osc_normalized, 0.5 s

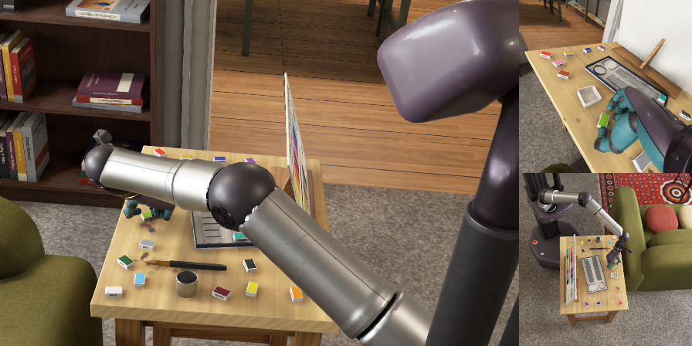R 739 151 14, 34 0 -94, 1 -100 0, 22, tips 17 21 106, 17 72 108, 6 43 74, -10 40 66, -21 39 60. Base. Camera -326 554 818, 72 -45 -52, -48 -87 9

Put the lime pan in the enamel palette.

[-0.001, -0.003, -0.059, 0.000, 0.000, 0.000, 0.73, 0.006, 0.031, 0.002, 0.011, -0.054, 0.000, 0.000, 0.000, 0.000, 0.000, 0.000, 0.000, 0.000, 0.000, 0.000, 0.000, 0.000, 0.000]
